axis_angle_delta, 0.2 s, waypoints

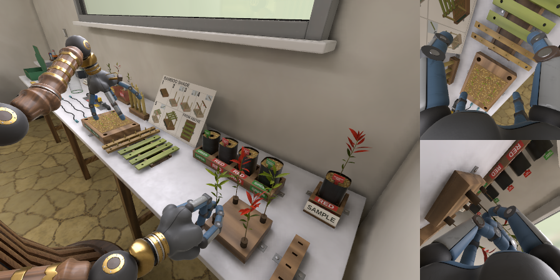R 442 -488 106, 98 0 -21, 21 0 98, 0, tips 0 34 115, 8 0 177, 0 -7 139, -10 0 178. L 519 204 188, 32 -3 -95, -31 -95 -8, 195, tips 0 110 179, 110 0 179, 0 -110 179, -110 0 179. Base. Camera 150 -721 561, 64 56 -53, 67 -74 2

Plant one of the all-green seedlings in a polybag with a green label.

right position: 0.0 0.0 2.0; rotation: -0.30 -0.95 0.10 0.1; thumb: 0.0 0.0 0.3; index: -0.7 0.0 -0.4; middle: 0.0 -0.4 -0.5; ring: 0.6 0.1 -0.3
left position: 0.0 0.0 0.0
base: 0.0 0.0 0.0
